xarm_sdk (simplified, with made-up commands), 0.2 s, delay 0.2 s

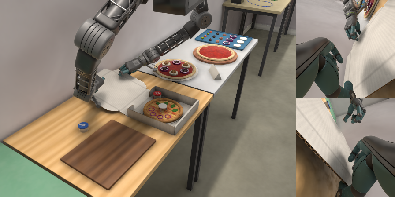R 314 12 42, 67 27 -69, 7 90 42, 29, tips 16 16 107, 16 77 107, 6 43 74, -10 41 66. L 323 263 96, 57 -41 -71, 15 90 -41, 30, tips 16 -16 107, 16 -78 107, 6 -44 74, -10 -41 66. Base. Camera -420 1196 811, 36 -75 -55, -90 -43 0
right.set_servo_cartesian([314.0, 11.9, 41.6, 148.5, 36.0, 155.9])
right.set_gripper_position(259)
right.move_thumb(15.8, 16.1, 106.9)
right.move_index(16.1, 77.3, 107.3)
right.move_middle(6.3, 43.4, 74.4)
right.move_ring(-10.0, 40.5, 66.4)
left.set_servo_cartesian([322.8, 263.2, 95.7, -150.2, 35.1, -170.9])
left.set_gripper_position(262)
left.move_thumb(16.4, -16.1, 106.8)
left.move_index(16.3, -77.5, 107.5)
left.move_middle(6.4, -43.9, 74.0)
left.move_ring(-10.4, -40.7, 65.7)
base.move(0.0, 0.0, 0.0)

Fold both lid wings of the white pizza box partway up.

right.set_servo_cartesian([313.9, 11.7, 41.6, 148.5, 36.0, 155.9])
right.move_thumb(16.1, 16.3, 106.8)
right.move_index(16.0, 77.6, 107.0)
right.move_middle(6.3, 44.1, 74.5)
right.move_ring(-10.0, 40.1, 66.1)
left.set_servo_cartesian([355.3, 267.7, 38.5, -148.1, 35.7, -169.7])
left.move_thumb(16.5, -15.5, 106.3)
left.move_index(16.2, -77.8, 106.8)
left.move_middle(6.4, -43.9, 74.1)
left.move_ring(-10.4, -40.7, 65.8)
